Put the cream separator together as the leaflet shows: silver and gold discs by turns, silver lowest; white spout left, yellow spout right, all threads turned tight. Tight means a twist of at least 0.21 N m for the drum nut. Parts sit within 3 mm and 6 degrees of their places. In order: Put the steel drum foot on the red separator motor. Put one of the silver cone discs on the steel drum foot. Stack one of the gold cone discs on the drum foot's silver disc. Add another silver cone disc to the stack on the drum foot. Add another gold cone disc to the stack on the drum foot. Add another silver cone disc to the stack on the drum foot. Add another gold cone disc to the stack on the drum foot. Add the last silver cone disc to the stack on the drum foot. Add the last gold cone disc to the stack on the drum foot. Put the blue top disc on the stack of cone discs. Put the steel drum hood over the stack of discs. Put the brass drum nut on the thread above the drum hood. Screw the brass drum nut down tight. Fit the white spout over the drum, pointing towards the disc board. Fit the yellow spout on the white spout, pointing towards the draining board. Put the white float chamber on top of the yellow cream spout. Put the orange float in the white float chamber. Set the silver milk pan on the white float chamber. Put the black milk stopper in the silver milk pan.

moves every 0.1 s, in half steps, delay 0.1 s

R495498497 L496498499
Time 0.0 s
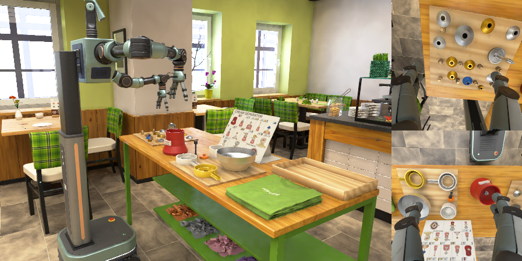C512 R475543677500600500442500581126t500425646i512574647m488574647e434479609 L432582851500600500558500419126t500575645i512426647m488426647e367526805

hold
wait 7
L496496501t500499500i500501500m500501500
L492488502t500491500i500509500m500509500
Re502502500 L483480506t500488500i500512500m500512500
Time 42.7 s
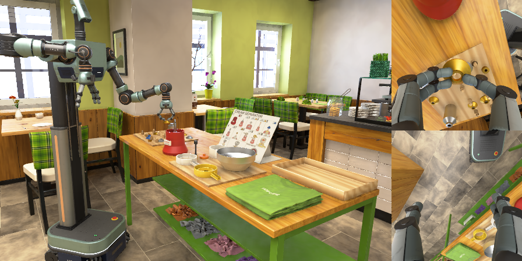C512 R369543609499600500528500596126t500425646i512574647m488574647e290478599 L448592772501600500400501498016t500518630i512485631m488484631e374554792

L532450410498500490500
L532452410
L532456408
L535462405501500506500
L537470403503500512500
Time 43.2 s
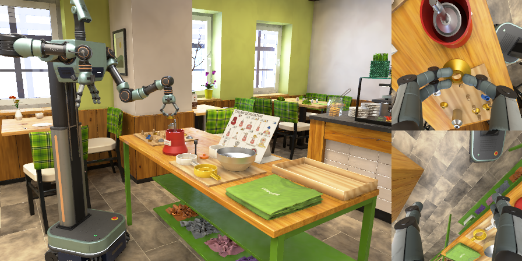C512 R369543609499600500528500596126t500425646i512574647m488574647e290478599 L457580748506600499400506498016t500518630i512485631m488484631e384545770

L534482408502500510500
L529492421t500486492i500510495m500512494
L520496446t500485490i500511494m500513493
L511496467t500484490i500512494
L503498487
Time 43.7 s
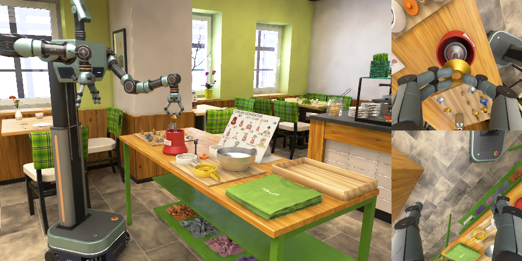C512 R369543609499600500528500596126t500425646i512574647m488574647e290478599 L465577726500600501400500498016t500518630i512485631m488484631e393532758

hold
hold
Lt500486491i500510495m500512494
Lt500489493i500507496m500509495
hold
hold
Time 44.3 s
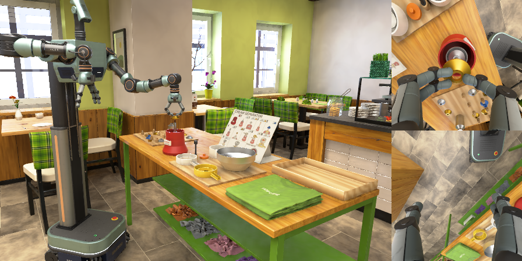C512 R369543609499600500528500596126t500425646i512574647m488574647e290478599 L466577726500600500400500498016t500518630i512485631m488484631e393531758

hold
hold
L499498504
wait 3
L497504503501500504500
L497512503504500507500
L499526502504500507500
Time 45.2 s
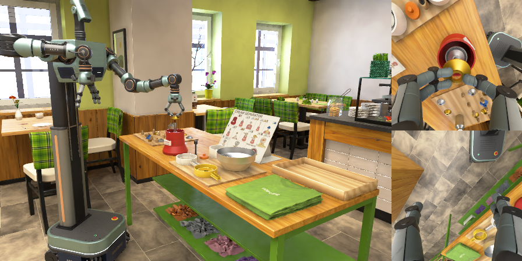C512 R369543609499600500528500596126t500425646i512574647m488574647e290478599 L465579726498600502400498498016t500518630i512485631m488484631e395530758

L500536502504500507500
L499544504
L499546504t500488492i500508496m500510494
L497554505t500487492m500511494
L497560503
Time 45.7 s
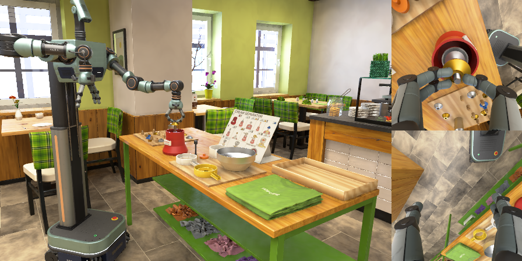C512 R369543609499600500528500596126t500425646i512574647m488574647e290478599 L466591726494600503400494498016t500518630i512485631m488484631e397527759

L497558503t500487491i500509496
L499550502t500485490i500510495m500512493
L499534502m500513493
L497520505
L497506505
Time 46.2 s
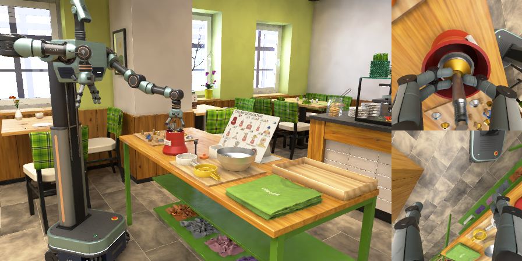C512 R369543609499600500528500596126t500425646i512574647m488574647e290478599 L466603726494600503400494498016t500518631i512485631m488484631e400524759

L497500505
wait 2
Lt500488493i500508497m500510495
L497498505t500496498i500503499m500503499
L497494505t500501500i500499500m500499500
L497490505t500502500i500498500m500498500
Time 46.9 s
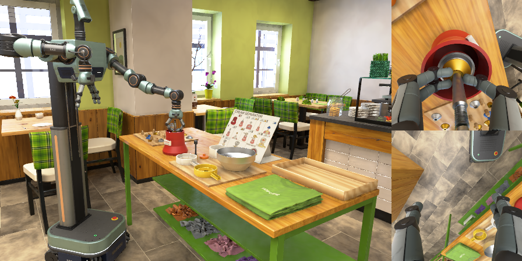C512 R369543609499600500528500596126t500425646i512574647m488574647e290478599 L466603726494600503400494498016t500519631i512485631m488485631e400524759

L497480505t500504500i500496500m500496500
L497468503t500505500i500494500m500495500
L496442501t500503499
L495418503t500501499
L491404512500504500500t500499499
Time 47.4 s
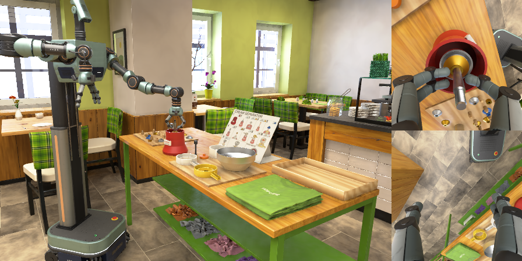C512 R369543609499600500528500596126t500425646i512574647m488574647e290478599 L466591726495600503400495498027t500523630i512479631m488479631e397528759

L486408526498508499500
L473438553497512497500
L461476579499512494500
L453510591498514492500
L454532593498514490500
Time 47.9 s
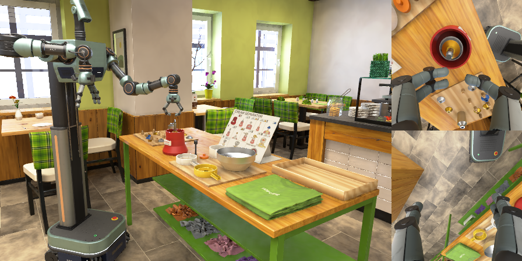C512 R369543609499600500528500596126t500425646i512574647m488574647e290478599 L460579738499600501400499507026t500522629i512479631m488479631e386542766

L457550590500514498500
L462562583502514510500
L463568580503514512500
L463572579501514506500
L461570579500514500500
